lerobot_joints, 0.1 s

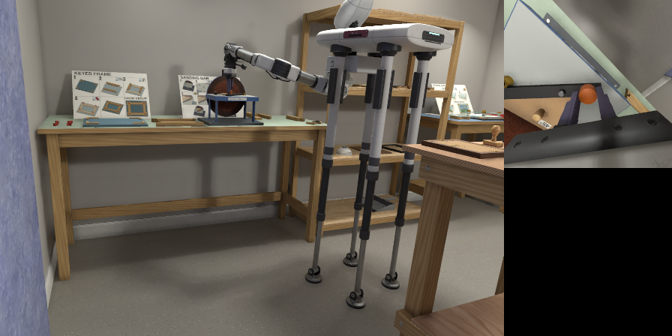R joints -81 105 79 72 79 104 145, 669 412 1018, 0 0 -100, -66 75 -1, 30. Torso joints 568. Base. Camera -1113 1621 1111, 76 -60 -25, -61 -79 5
{"j1.pos": -81.2, "j2.pos": 104.6, "j3.pos": 79.4, "j4.pos": 71.7, "j5.pos": 78.9, "j6.pos": 104.1, "j7.pos": 145.4, "grip.pos": 27, "t1.pos": 568.1, "forward.pos": 0.0, "left.pos": 0.0, "turn_left.pos": 0.0}

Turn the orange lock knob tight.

{"j1.pos": -81.2, "j2.pos": 104.6, "j3.pos": 79.3, "j4.pos": 71.7, "j5.pos": 78.9, "j6.pos": 104.1, "j7.pos": 146.3, "grip.pos": 41, "t1.pos": 568.1, "forward.pos": 0.0, "left.pos": 0.0, "turn_left.pos": 0.0}
